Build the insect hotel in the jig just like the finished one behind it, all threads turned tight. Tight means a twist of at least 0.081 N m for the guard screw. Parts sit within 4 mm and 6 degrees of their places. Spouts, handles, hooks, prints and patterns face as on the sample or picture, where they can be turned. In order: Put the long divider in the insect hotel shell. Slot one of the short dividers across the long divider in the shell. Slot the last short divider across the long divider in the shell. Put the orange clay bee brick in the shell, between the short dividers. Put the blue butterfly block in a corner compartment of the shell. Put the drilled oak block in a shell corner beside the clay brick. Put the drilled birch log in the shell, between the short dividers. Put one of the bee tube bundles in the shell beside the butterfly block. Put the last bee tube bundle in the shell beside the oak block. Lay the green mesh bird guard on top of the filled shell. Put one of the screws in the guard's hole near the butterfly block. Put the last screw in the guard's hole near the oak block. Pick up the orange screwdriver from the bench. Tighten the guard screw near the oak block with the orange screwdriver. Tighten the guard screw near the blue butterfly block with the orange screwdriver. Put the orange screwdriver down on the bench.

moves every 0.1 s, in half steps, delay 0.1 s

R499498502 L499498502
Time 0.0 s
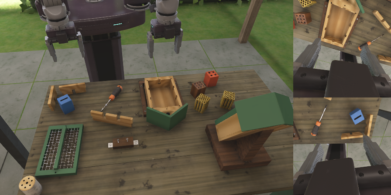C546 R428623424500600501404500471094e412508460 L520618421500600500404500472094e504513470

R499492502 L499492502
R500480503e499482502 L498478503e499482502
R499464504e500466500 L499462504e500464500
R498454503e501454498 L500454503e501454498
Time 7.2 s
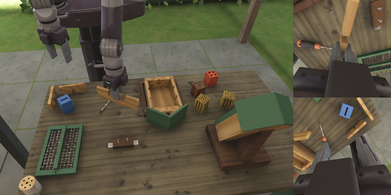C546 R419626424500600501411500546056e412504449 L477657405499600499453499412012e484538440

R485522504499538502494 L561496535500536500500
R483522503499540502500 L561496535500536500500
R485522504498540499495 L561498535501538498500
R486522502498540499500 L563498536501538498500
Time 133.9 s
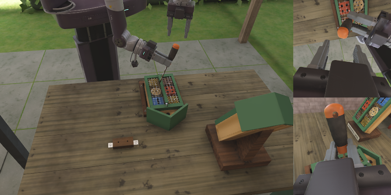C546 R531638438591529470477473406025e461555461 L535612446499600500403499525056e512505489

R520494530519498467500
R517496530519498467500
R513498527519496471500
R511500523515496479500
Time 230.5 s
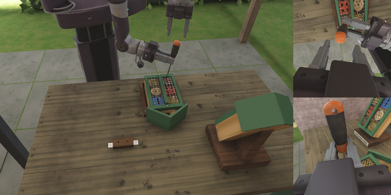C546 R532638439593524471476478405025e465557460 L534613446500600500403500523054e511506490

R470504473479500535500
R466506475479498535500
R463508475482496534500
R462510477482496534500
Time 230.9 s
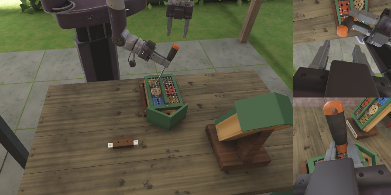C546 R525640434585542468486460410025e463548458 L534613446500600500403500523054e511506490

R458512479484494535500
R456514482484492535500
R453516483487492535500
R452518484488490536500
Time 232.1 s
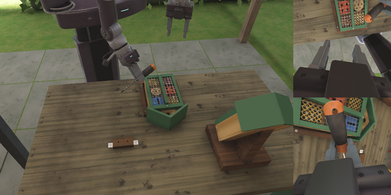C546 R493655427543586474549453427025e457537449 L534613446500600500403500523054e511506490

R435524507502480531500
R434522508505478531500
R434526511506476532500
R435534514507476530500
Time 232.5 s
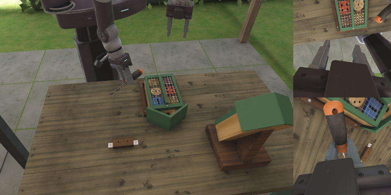C546 R480661428526595482570469435025e456537445 L534613446500600500403500523054e511506490

R435544517510476530500
R436556520511476528500
R440566520512476524500
R447574518513480520500
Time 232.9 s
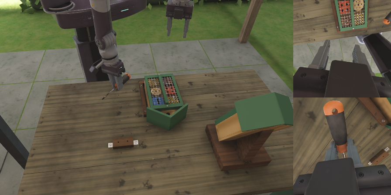C546 R467673432508599494585490448025e457546440 L534613446500600500403500523054e511506490

R459570515509484514500
R472564511506488509500
R484554508504494505500
R491544506
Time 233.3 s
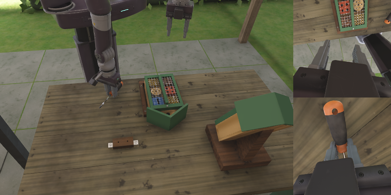C546 R461687434500600500589500455025e458560436 L534613446500600500403500523054e511505490

R498530503 L499498502
R499518502
R500508500
hold
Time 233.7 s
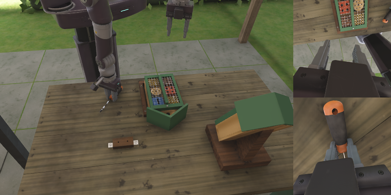C546 R460692435500600500589500455025e459565436 L534613446500600500403500523054e511505490

hold
R499498502
hold
R499498502500500500523
hold
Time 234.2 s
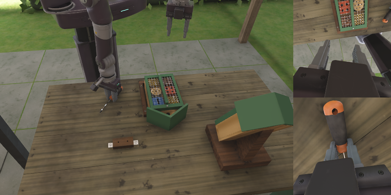C546 R460692435500600500589500455025e459565436 L534613446500600500403500523054e511506490

hold
hold
R499494502
R499484502
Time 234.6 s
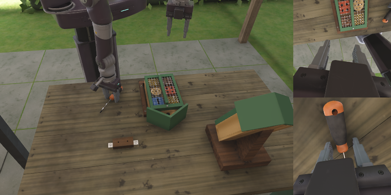C546 R460692435500600500589500455048e459564436 L534613446500600500403500523054e511506490

R499466502
R499446502
R499430502500500500512
R499420502e494422505 Le501502498
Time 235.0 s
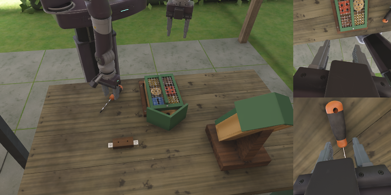C546 R460683435501600500589499455050e457554437 L534613446500600500403500523054e511506490

R497416500500500500512e495420504 Le500504500
R497418500
R499434502500500503504
R499454502
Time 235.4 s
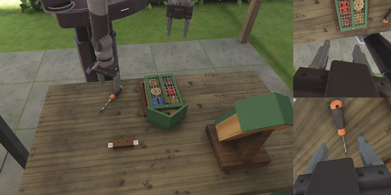C546 R460667435501600500589499455076e455538439 L534613446500600500403500523054e511506490

R499474502
hold
R500496500500500500500
hold
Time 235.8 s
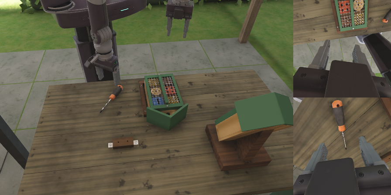C546 R460662435500600500589500455076e454535440 L534613446500600500403500523054e511506490

hold
hold
hold
hold
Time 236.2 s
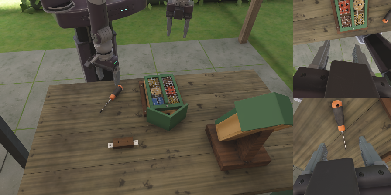C546 R460662435500600500589500455076e454535440 L534613446500600500403500523054e511506490

hold
hold
hold
hold
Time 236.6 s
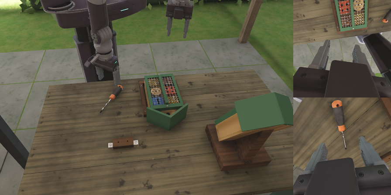C546 R460662435500600500589500455076e454535440 L534613446500600500403500523054e511506490

done
